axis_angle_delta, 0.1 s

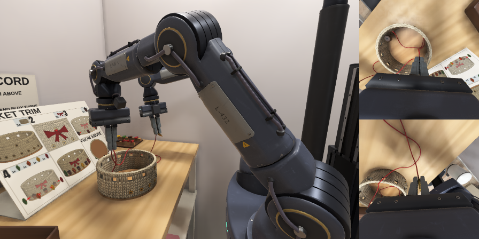R 479 -193 142, -20 6 -98, -73 -67 11, 7. L 542 45 152, 0 1 -100, 67 75 0, 1. Base. Camera 213 520 347, 22 -95 -20, -97 -23 1

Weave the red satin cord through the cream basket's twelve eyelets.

right position: 0.0 -0.1 0.0; gripper: 0.0
left position: 0.1 -0.5 -4.2; rotation: -0.13 -0.24 0.96 1.6; gripper: 0.0
base: 0.0 0.0 0.0
